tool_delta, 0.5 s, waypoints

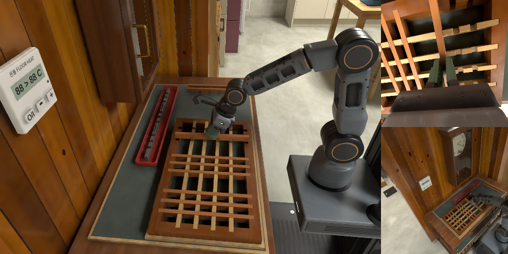R 54 629 790, -42 91 5, 11 0 99, 11. Camera 1488, -2 61 80, 100 3 0

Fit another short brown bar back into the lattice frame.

R499499502501501499489
